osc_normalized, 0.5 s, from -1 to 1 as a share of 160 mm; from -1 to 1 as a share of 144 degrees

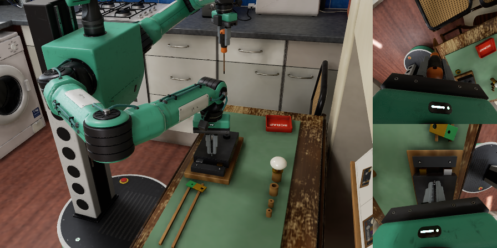R 518 -138 830, 0 0 -100, -98 -21 0, 7. L 422 367 1022, 1 -1 -100, 81 -59 1, 31. Base. Camera 786 -1013 1469, -32 80 -51, 94 35 -5

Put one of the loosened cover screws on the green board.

[0.006, -0.006, 0.063, 0.000, 0.000, 0.008, 1.00, 0.000, 0.000, 0.000, 0.000, 0.000, 0.000, 1.00, 0.000, 0.000, 0.000]
